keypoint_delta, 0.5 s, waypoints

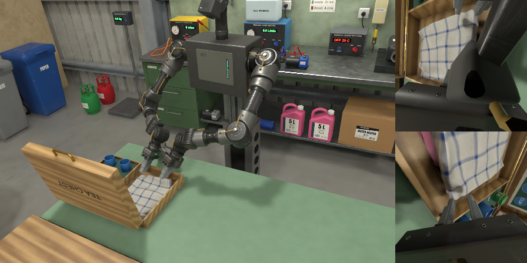R -380 1035 1346, -51 78 -37, -29 -55 -78, 31. L -266 1035 1281, -55 80 -24, 49 55 68, 26. Base. Camera 1102, -5 52 85, 100 9 0

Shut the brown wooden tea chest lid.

R488420481500499501500499501 L518437494500500501500500501 B500500500
